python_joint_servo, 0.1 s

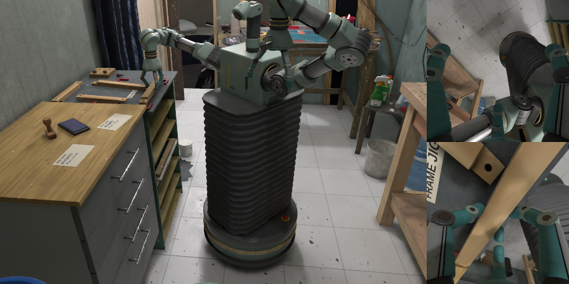R joints 140 81 -121 128 -116 124 49, 319 -395 964, 0 0 -100, -69 72 0, 38, tips 0 -31 147, 20 14 144, -20 14 144. L joints 170 58 -123 104 -116 163 -75, 274 359 1210, 0 0 -100, 68 -74 0, 142, tips 0 82 147, 71 -41 147, -71 -41 147. Torso joints 264. Base. Camera 1109 1082 1599, -53 -68 -51, -78 63 -2
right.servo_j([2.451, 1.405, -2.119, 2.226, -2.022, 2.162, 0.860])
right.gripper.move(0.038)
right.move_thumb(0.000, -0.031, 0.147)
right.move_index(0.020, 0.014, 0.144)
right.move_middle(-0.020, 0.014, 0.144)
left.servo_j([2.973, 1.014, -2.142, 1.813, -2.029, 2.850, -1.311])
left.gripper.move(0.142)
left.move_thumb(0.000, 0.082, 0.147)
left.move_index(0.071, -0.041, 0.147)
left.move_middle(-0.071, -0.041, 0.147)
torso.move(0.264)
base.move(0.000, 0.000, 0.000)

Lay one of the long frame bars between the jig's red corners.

right.servo_j([2.446, 1.406, -2.120, 2.227, -2.020, 2.157, 0.858])
right.gripper.move(0.023)
right.move_thumb(0.000, -0.022, 0.144)
right.move_index(0.019, 0.009, 0.143)
right.move_middle(-0.019, 0.009, 0.143)
